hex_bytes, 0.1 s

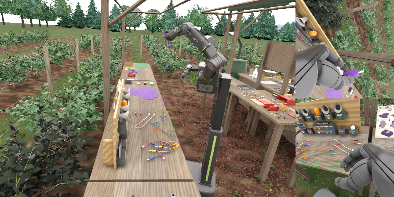R 447 559 2106, 16 66 -74, -98 17 -6, 21, tips 12 23 105, 18 56 105, 3 57 105, -10 57 102, -23 58 92. L 127 41 1492, -36 -12 93, 64 -75 15, 2, tips 14 -28 104, 14 -48 106, 5 -38 52, -8 -37 47, -18 -35 43. Base. Camera 1739, 2 35 94, 100 -5 0

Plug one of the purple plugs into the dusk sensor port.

800800800800800800BCA8008008008008008008008008008008008008008008007B580A8F0800800800FFF800800800800800800800800800800800800800800800800800800
